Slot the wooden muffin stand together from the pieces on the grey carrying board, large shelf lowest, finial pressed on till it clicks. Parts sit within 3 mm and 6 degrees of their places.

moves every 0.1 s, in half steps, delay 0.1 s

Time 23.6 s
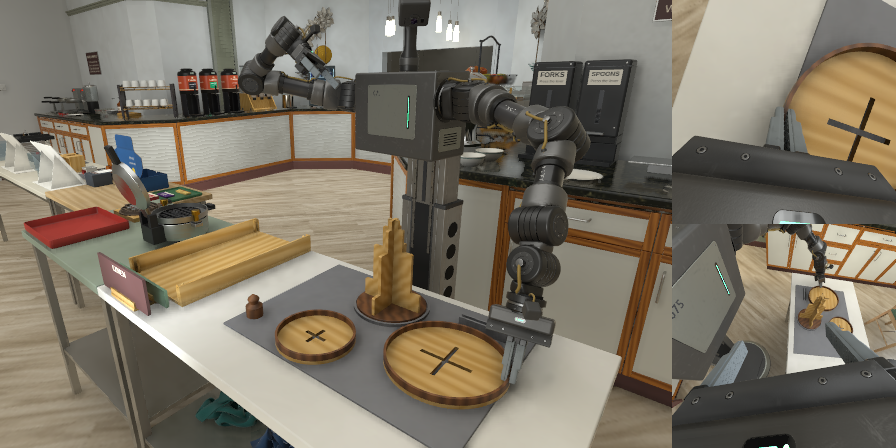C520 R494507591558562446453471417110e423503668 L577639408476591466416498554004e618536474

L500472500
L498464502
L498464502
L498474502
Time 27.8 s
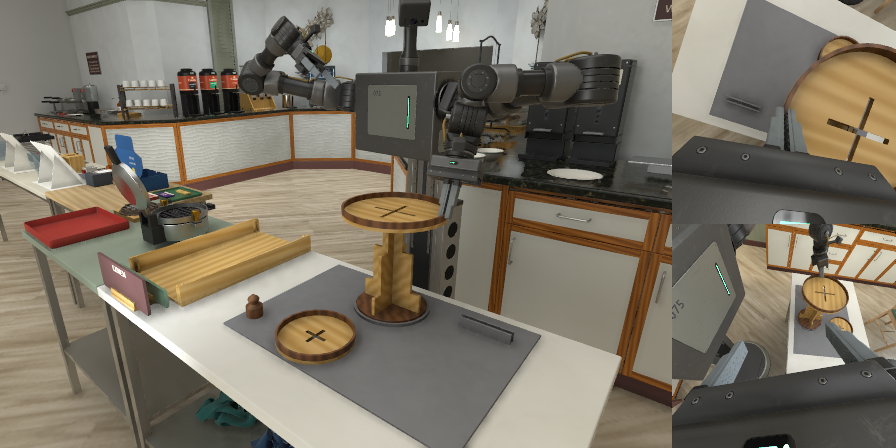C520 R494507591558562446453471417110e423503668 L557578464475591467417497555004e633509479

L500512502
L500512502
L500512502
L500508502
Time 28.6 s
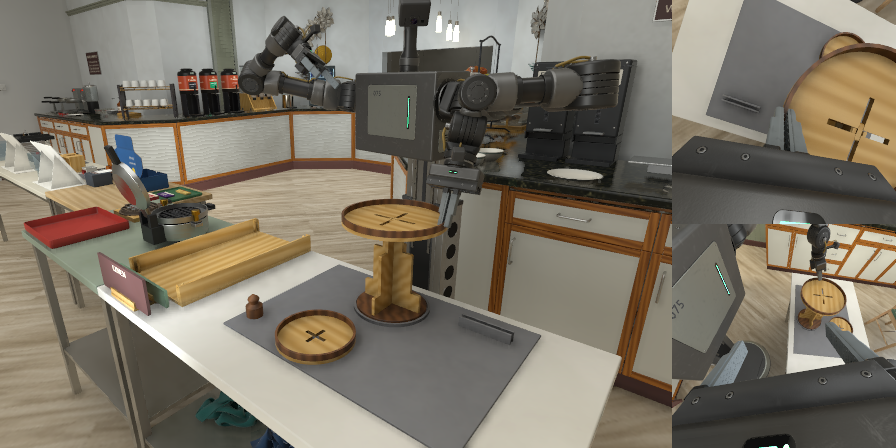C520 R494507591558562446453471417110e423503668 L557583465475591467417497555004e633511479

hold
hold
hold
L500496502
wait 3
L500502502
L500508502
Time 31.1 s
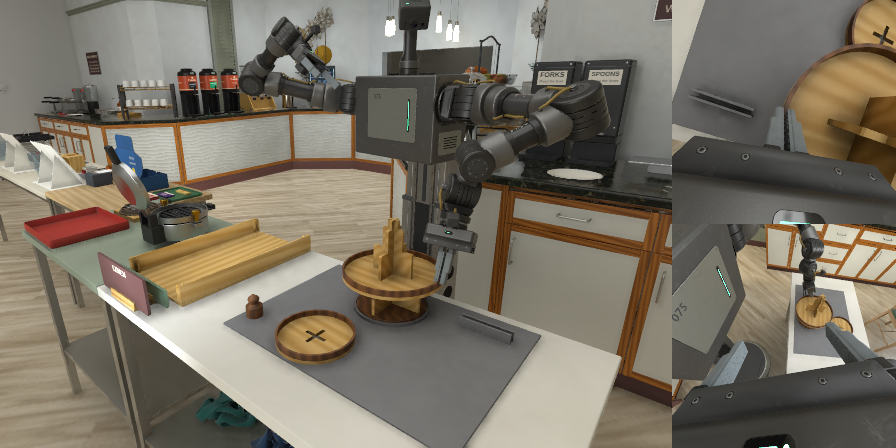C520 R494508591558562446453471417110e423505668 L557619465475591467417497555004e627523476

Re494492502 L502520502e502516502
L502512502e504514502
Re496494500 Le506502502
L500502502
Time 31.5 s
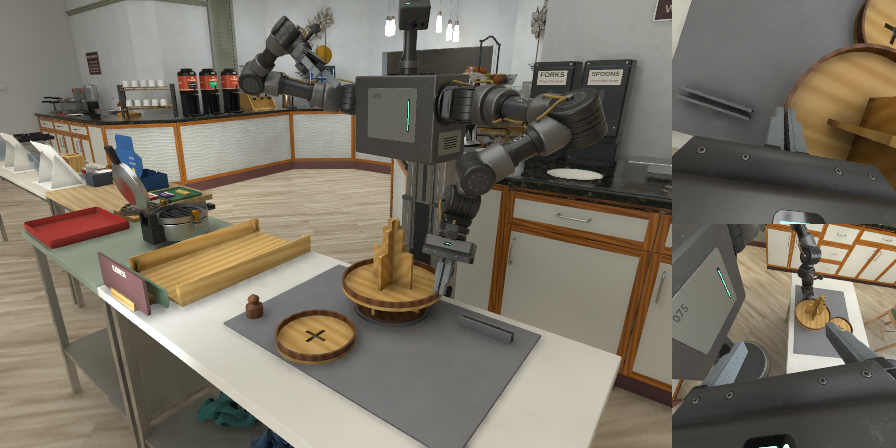C520 R494507591557562446453471417110e423504668 L557624465475591467417497555004e627527476

hold
hold
L500496502
L500498502500500500522
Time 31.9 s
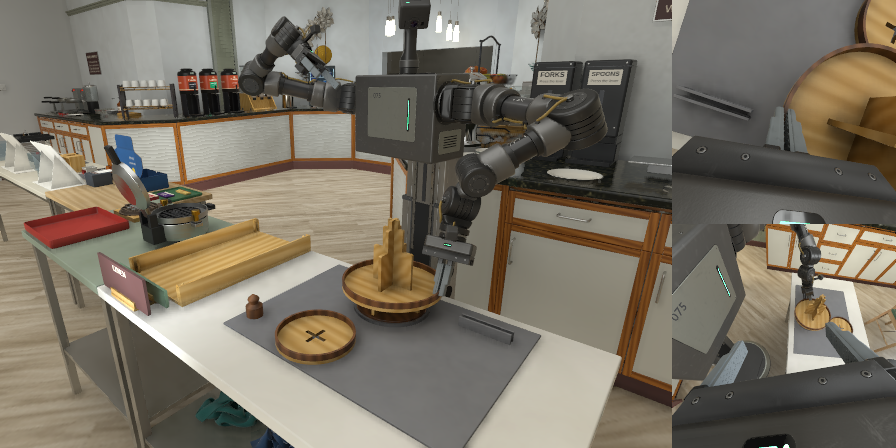C520 R494507591558562446453471417110e423504668 L557625465475591467417497555004e627527476

hold
hold
hold
hold
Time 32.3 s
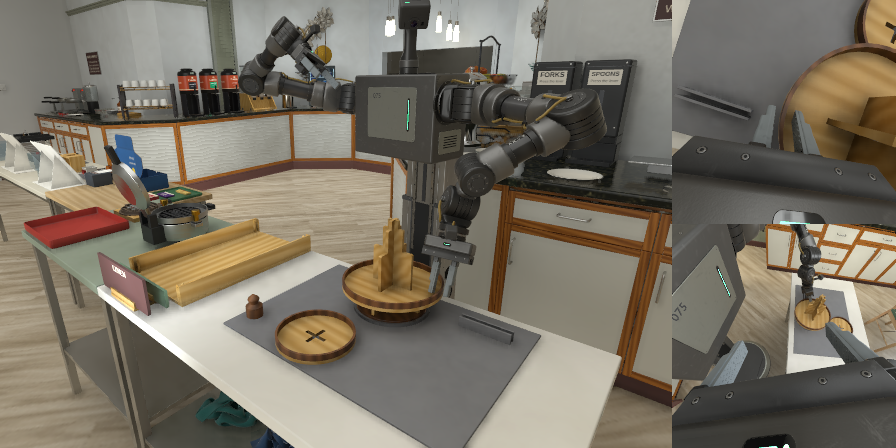C520 R494507591558562446453471417110e423504668 L557625465475591466417498555026e627527476

hold
hold
hold
L502488504
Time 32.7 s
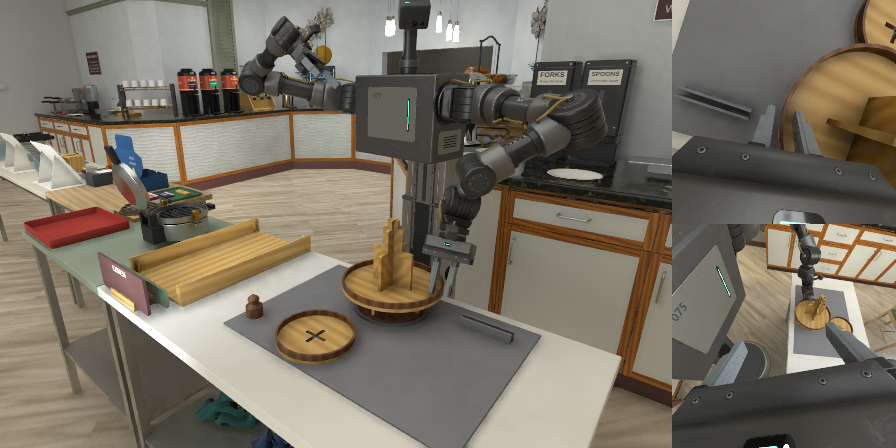C520 R494507591558562446453471417110e423504668 L557625465475591467417497555026e627527476

L506476508
L506462508500502500500
L500454500
L483462473500506500500
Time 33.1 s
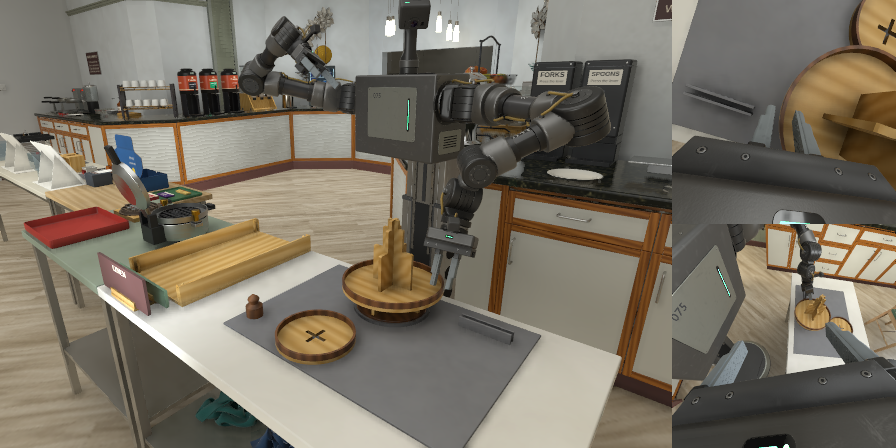C520 R494507591558562446453471417110e423504668 L558619466474591467417497556026e629526477

L463478444498508500503
L444492423498510498500
L432500417500512498505e435492481
L418502424500512500500e421490482
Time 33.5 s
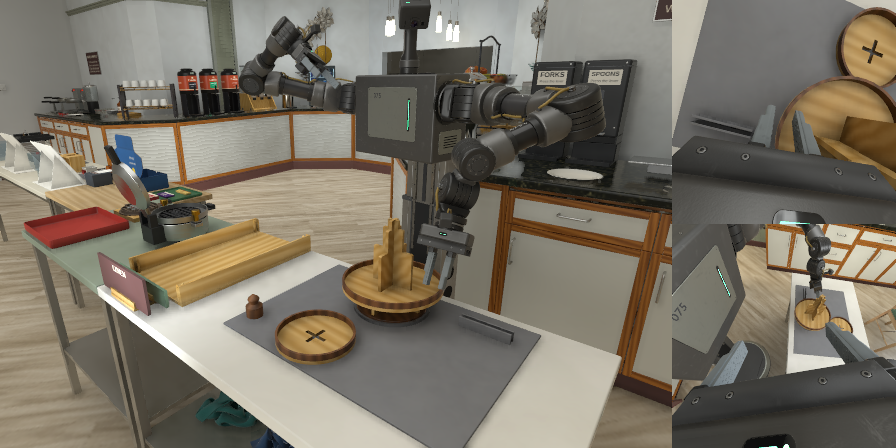C520 R494507591557562446453471417110e423504668 L550615454473591468421498561026e626524475

L411502434498512500506
L406512450498512500500
L400526461498512500500
L399538471498512500500
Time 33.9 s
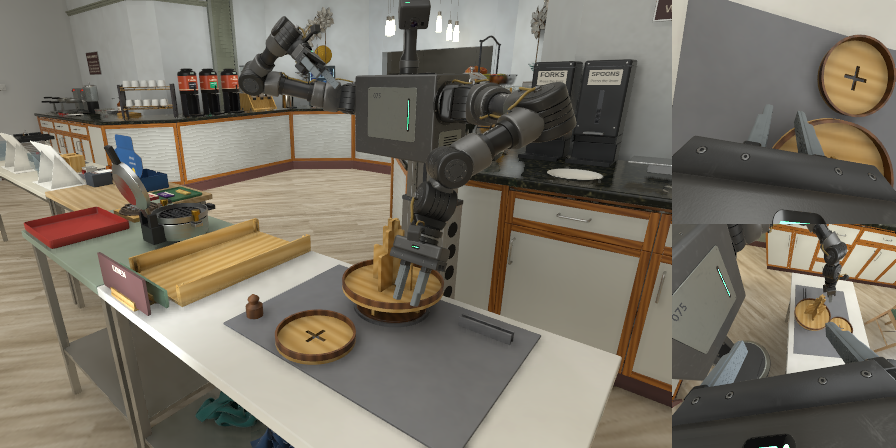C520 R494507591558562446453471417110e423504668 L531617441471591470426498568032e608523472

L397544475496512500503
L401546479496512500500
L409544482498510500500
L431534487498508500500
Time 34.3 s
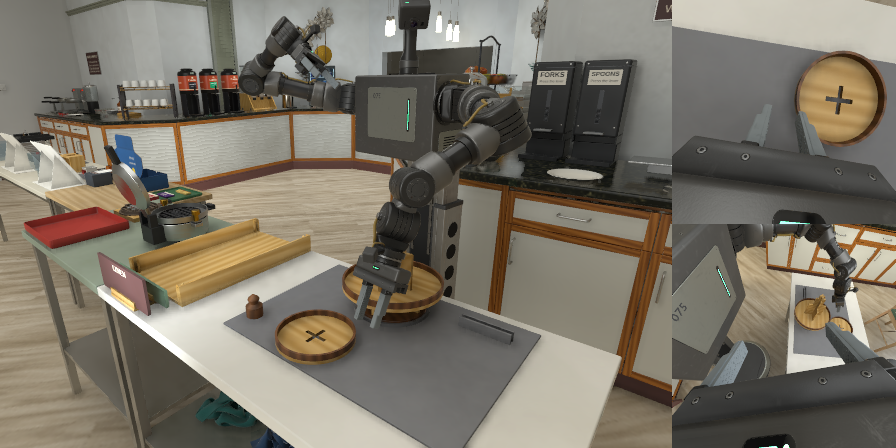C520 R494507591557562446453471417110e423504668 L511626436468591472433500574035e586530473

L454522492498506500500
L480510497
L494504500
hold
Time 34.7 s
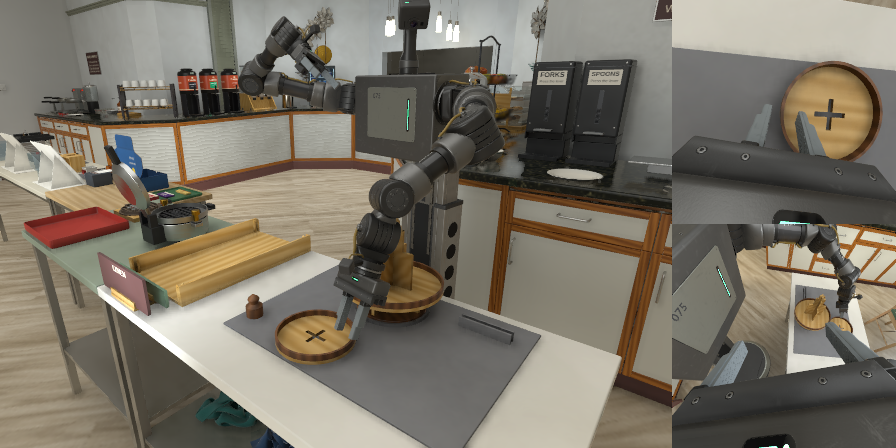C520 R494507591558562446453471417110e423504668 L502630434468590472435500576035e573535476

L500500500
hold
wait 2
L502500500
hold
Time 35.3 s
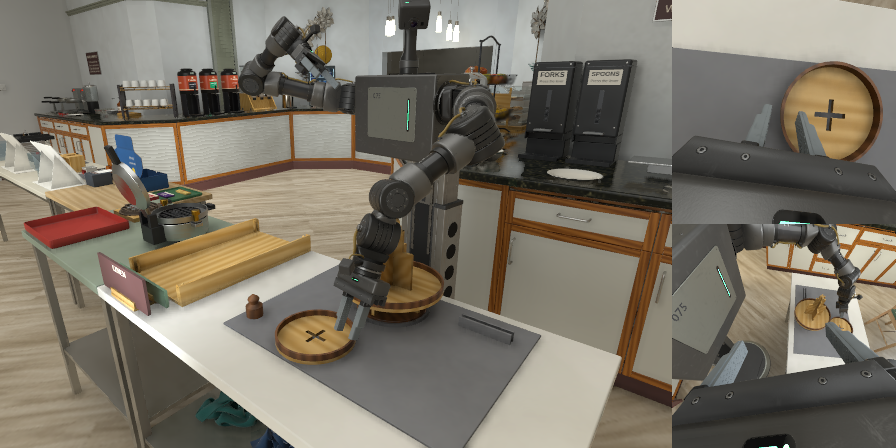C520 R494507591558562446453471417110e423504668 L502630434468590472435500576035e573535476

hold
hold
L494514496500500500497
L490526490500500500492
L485538489
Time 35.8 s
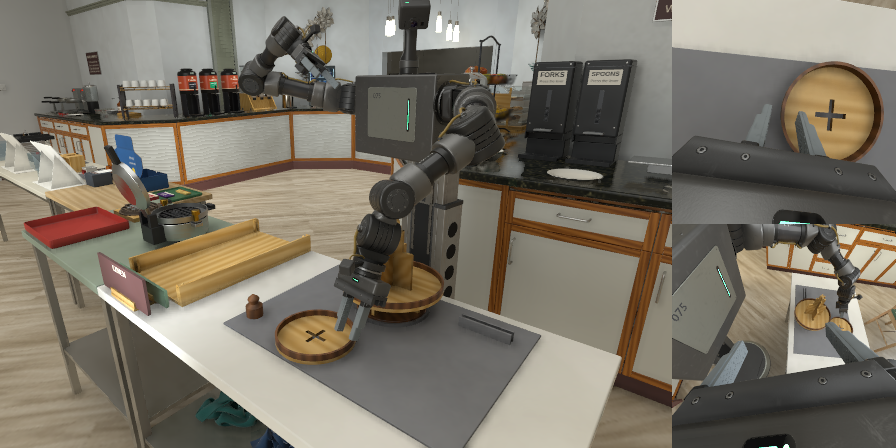C520 R494507591558562446453471417110e423504668 L502631434467590472435500576032e573536476

L485538487
L490530490
L496516494
L498506498
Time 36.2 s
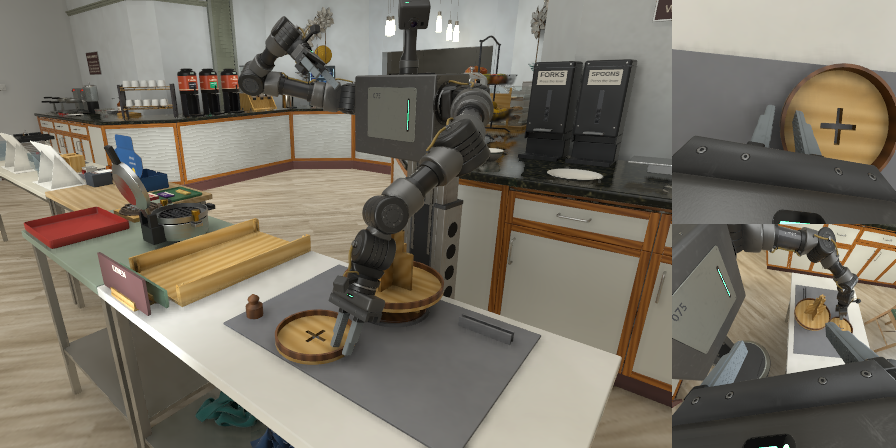C520 R494507591558562446453471417110e423504668 L499638431468590472435500576027e567542479

hold
hold
L500500500500500500474
hold
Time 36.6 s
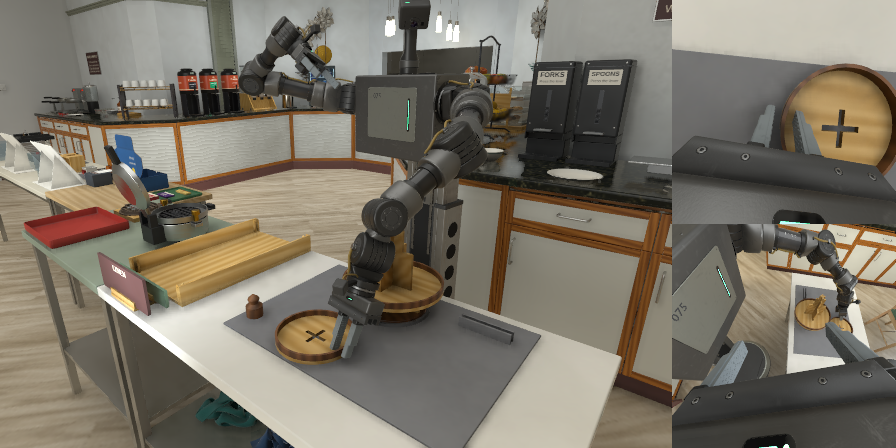C520 R494507591558562446453471417110e423504668 L499639431468590472435500576027e566543479

hold
hold
hold
hold
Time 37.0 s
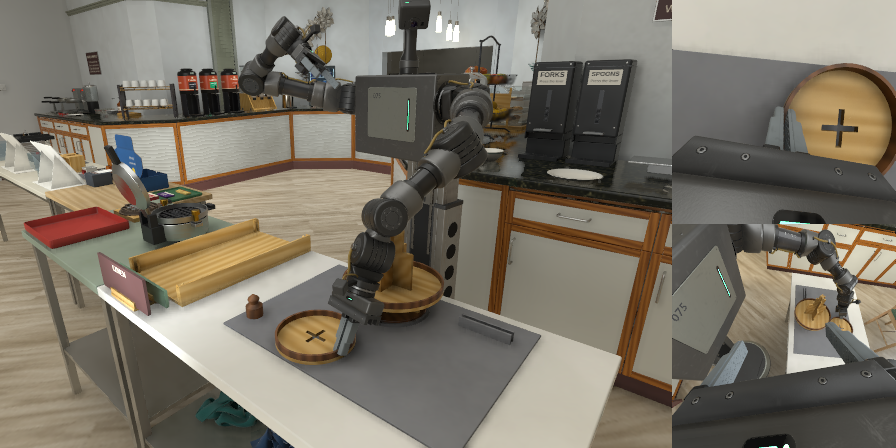C520 R494507591558562446453471417110e423504668 L499639431467590472435500576004e566543479

hold
L500494500
L500486500
L500472500e506474494
L500464500e506468492
L500466500
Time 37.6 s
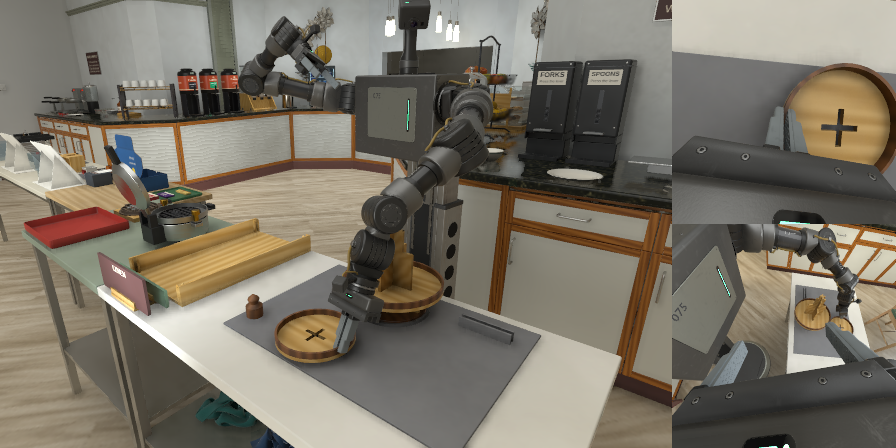C520 R494507591558562446453471417110e423504668 L499637431468590472435501576004e567541479

L500476502
hold
hold
L500498500
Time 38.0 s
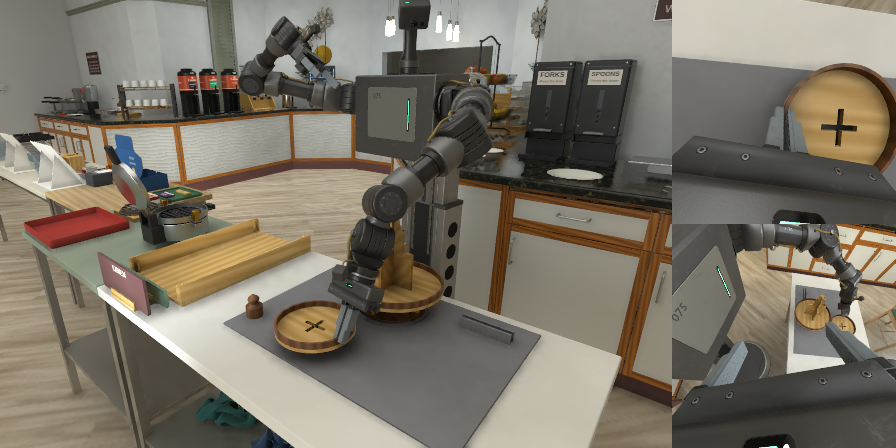C520 R494507591558562446453471417110e423504668 L499632431468590472435501576004e568537478

hold
hold
L500498502502500502500
L498496500
L494490492
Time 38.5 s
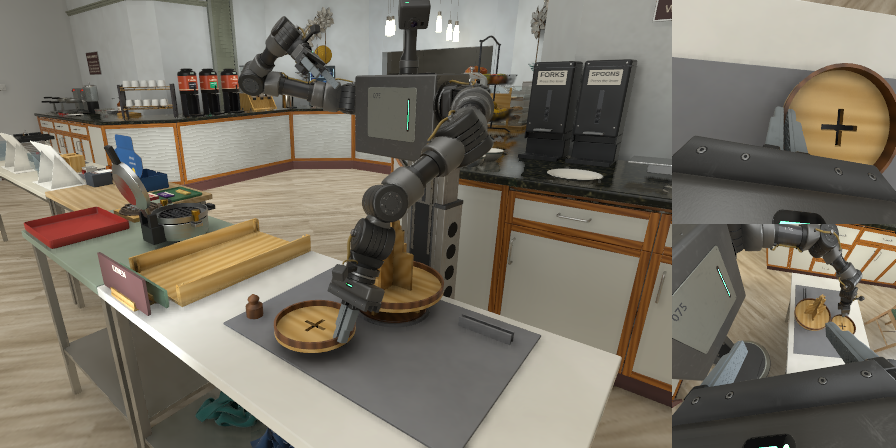C520 R494507591558562446453471417110e423504668 L499632431467590472435500576004e568537478

L487476487
L485456485
L489436488
L508422502
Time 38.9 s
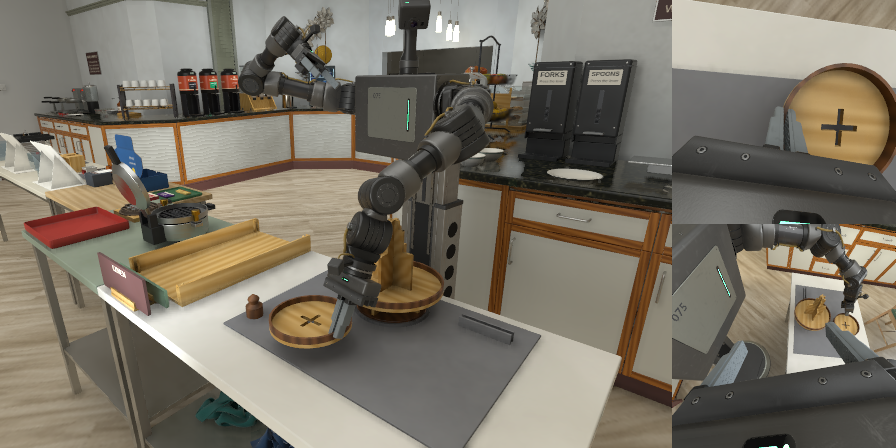C520 R494507591558562446453471417110e423504668 L496626428467590473435500576004e566535478

L527416519
L539412530
L544410534502500502500
L546408536
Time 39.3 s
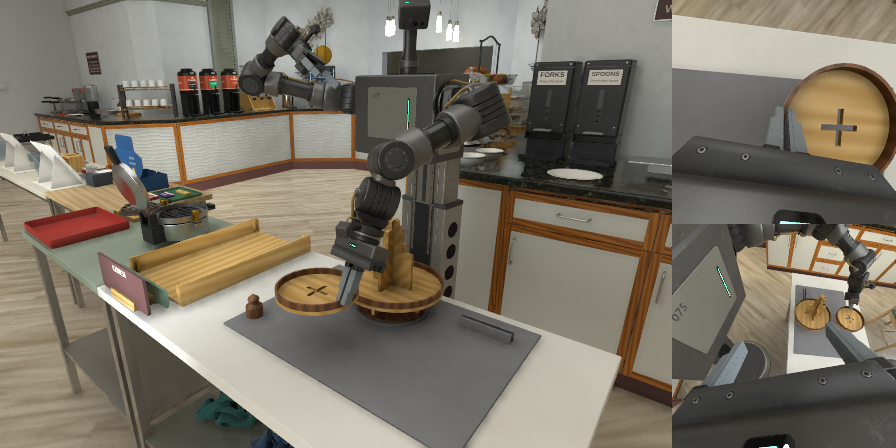C520 R494507591558562446453471417110e423504668 L502608432467590472435500576004e575522475

L546410538
L546408538e564442499
L546410538e560444503
L546412536
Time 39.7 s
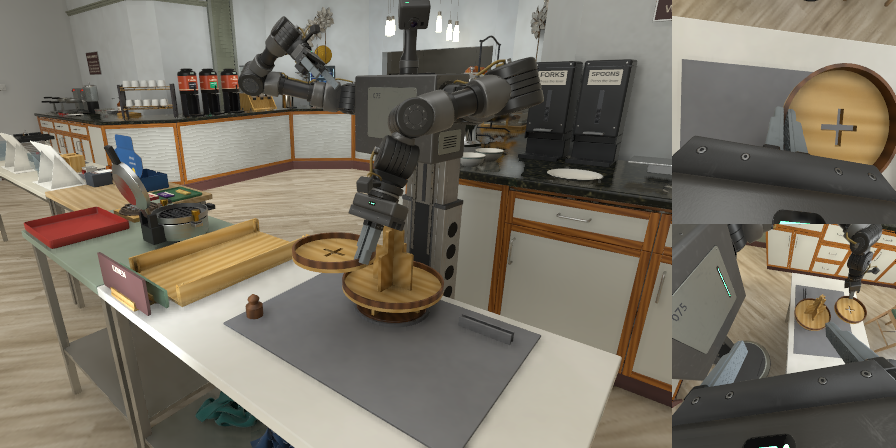C520 R494507591558562446453471417110e423504668 L511589440467590472435499576004e590510473

L548412538
L552426540
L556446543
L564474549504500500500
